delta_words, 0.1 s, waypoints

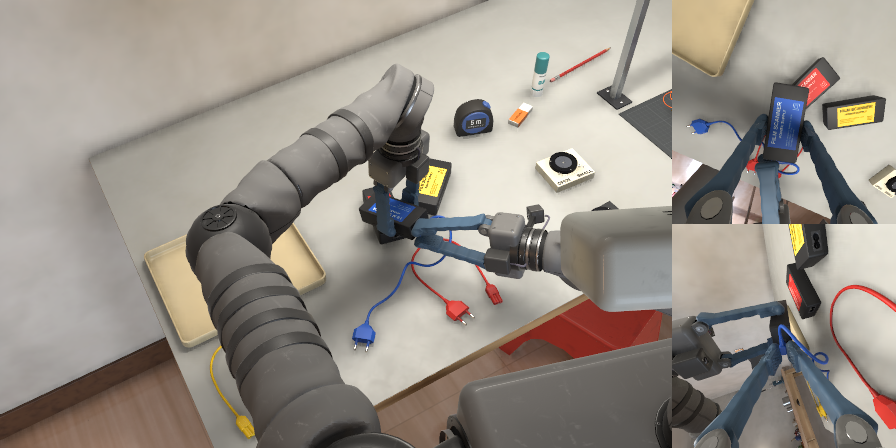R 74 915 713, -89 22 39, 18 97 -15, 8. L 37 922 763, -2 100 1, 63 1 77, 49. Camera 1010, -6 78 63, 100 7 0

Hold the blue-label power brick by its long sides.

R right 2 up 2 near 2 tipaway 0 open 22 L left 1 away 1 tipaway 0 close 17
